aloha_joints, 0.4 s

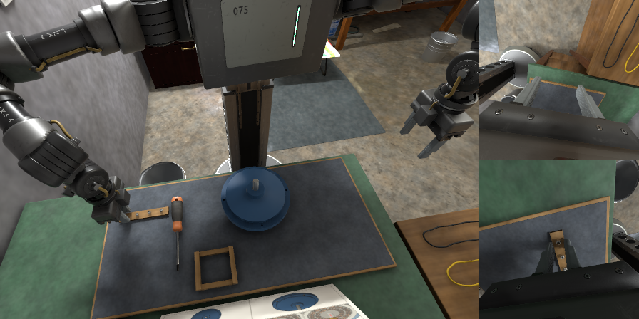R joints 100 71 -124 117 -67 -8 46, 377 -468 38, 0 0 -100, -100 5 0, 20. L joints 120 47 -117 128 -74 13 75, 425 314 196, 0 0 -100, 100 -5 0, 69. Torso joints 775. Base. Camera 713 -180 672, -58 9 -81, 21 98 -4
[2.091, 0.828, -2.049, 2.235, -1.292, 0.221, 1.302, 0.63, 1.743, 1.240, -2.161, 2.048, -1.165, -0.140, 0.811, 0.18, 0.775, 0.000, 0.000, 0.000]

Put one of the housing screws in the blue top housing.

[2.093, 0.827, -2.048, 2.234, -1.293, 0.224, 1.302, 0.63, 1.726, 1.240, -2.147, 2.041, -1.163, -0.144, 0.806, 0.18, 0.774, 0.000, 0.000, 0.000]
